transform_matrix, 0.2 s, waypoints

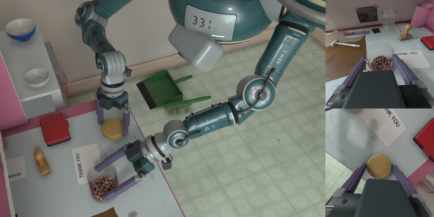R 254 -228 29, 13 -3 -99, -15 -99 1, 80. L 448 -155 51, 57 -65 -50, -75 -66 0, 80. Camera 863 155 869, -64 -23 -73, -36 93 2
right matrix: 0.980 -0.153 0.126 0.254 -0.151 -0.988 -0.025 -0.228 0.129 0.006 -0.992 0.029; gripper: 0.080
left matrix: 0.331 -0.750 0.572 0.448 -0.374 -0.661 -0.650 -0.155 0.866 0.001 -0.500 0.051; gripper: 0.080

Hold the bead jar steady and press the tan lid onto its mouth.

right matrix: 0.980 -0.153 0.127 0.254 -0.151 -0.988 -0.025 -0.227 0.130 0.006 -0.992 0.029
left matrix: 0.332 -0.750 0.572 0.449 -0.375 -0.662 -0.649 -0.154 0.865 0.001 -0.501 0.051
